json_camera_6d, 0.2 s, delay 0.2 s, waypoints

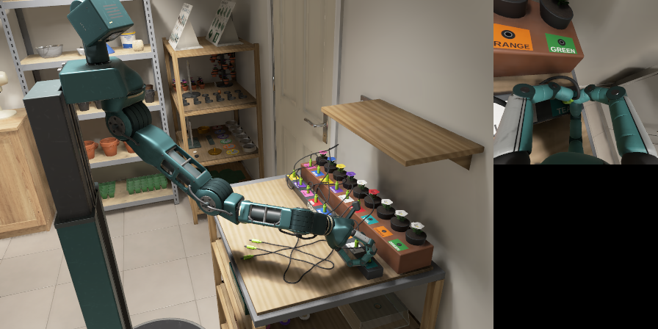R 358 260 1131, 81 58 -4, -31 38 -87, 1, tips 0 -13 134, 3 2 134, -8 5 134. Base. Camera 808, -5 -90 -43
{"arm": {"position": [0.358, 0.260, 1.131], "rotation": [0.489, -0.720, -0.491, -0.315, 0.379, -0.870], "gripper": 0.001, "thumb": [0.000, -0.013, 0.134], "index": [0.003, 0.002, 0.134], "middle": [-0.008, 0.005, 0.134]}, "base": [0.000, 0.000, 0.000]}

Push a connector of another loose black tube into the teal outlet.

{"arm": {"position": [0.356, 0.281, 1.144], "rotation": [0.509, -0.706, -0.493, -0.312, 0.382, -0.870], "gripper": 0.008, "thumb": [0.000, 0.004, 0.122], "index": [-0.017, -0.010, 0.112], "middle": [0.012, -0.007, 0.115]}, "base": [0.000, 0.000, 0.000]}
